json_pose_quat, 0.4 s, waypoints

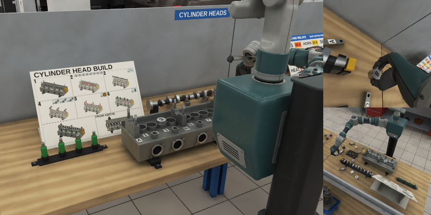R 636 -491 113, -4 -16 -99, 93 -36 2, 27, tips 15 24 124, 25 65 126, 6 66 125, -10 41 57, -22 41 52. Base. Camera -462 587 640, 79 -44 -42, -48 -88 3
{"arm": {"position": [0.636, -0.491, 0.113], "rotation": [0.053, 0.821, 0.564, -0.064], "gripper": 0.027, "thumb": [0.015, 0.024, 0.124], "index": [0.025, 0.065, 0.126], "middle": [0.006, 0.066, 0.125], "ring": [-0.010, 0.041, 0.057], "little": [-0.022, 0.041, 0.052]}, "base": [0.000, 0.000, 0.000]}

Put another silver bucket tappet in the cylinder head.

{"arm": {"position": [0.586, -0.403, 0.150], "rotation": [0.056, 0.801, 0.593, -0.065], "gripper": 0.012, "thumb": [0.019, 0.052, 0.116], "index": [0.022, 0.050, 0.121], "middle": [0.005, 0.054, 0.120], "ring": [-0.010, 0.042, 0.056], "little": [-0.021, 0.041, 0.051]}}
